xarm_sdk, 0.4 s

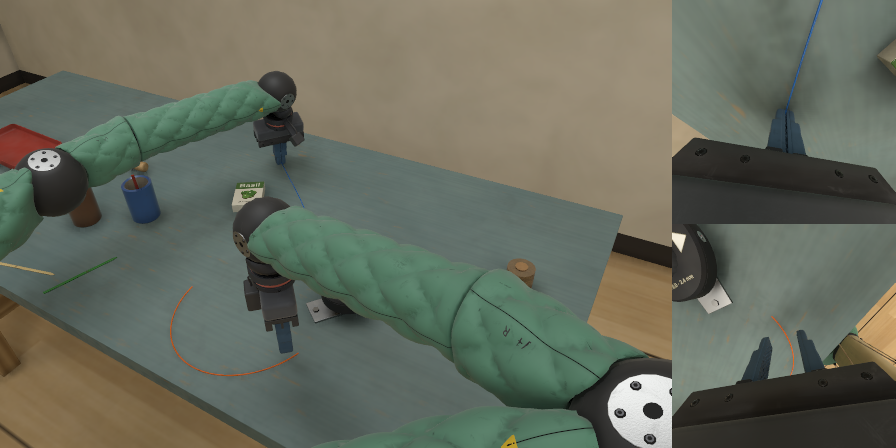R 478 -348 76, 0 0 -100, -91 -42 0, 36. L 1068 -140 16, 21 15 -97, -57 82 0, 0. Camera -53 -599 742, 76 22 -62, 24 -97 -5
right.set_servo_cartesian([478.2, -347.8, 76.3, -179.8, 0.1, -65.0])
right.set_gripper_position(279)
left.set_servo_cartesian([1067.8, -139.6, 15.5, 179.8, 14.8, -145.4])
left.set_gripper_position(4)

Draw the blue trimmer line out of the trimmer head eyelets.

right.set_servo_cartesian([471.2, -325.4, 52.5, -180.0, 0.1, -51.4])
left.set_servo_cartesian([1067.8, -139.7, 15.6, 179.8, 14.8, -145.4])
left.set_gripper_position(2)
